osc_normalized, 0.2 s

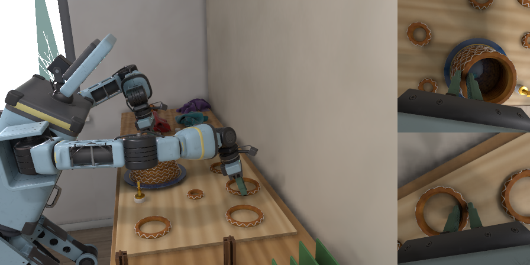R 735 -228 32, 32 -9 -94, -23 -97 1, 21. L 446 58 128, 26 -5 -96, -17 -99 0, 16. Base. Camera 410 -1366 652, 14 94 -32, 99 -16 -4

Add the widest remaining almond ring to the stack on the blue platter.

[0.004, 0.000, -0.017, 0.000, 0.000, 0.000, 0.62, -0.003, 0.002, -0.014, 0.000, 0.000, 0.000, 0.79, 0.000, 0.000, 0.000]
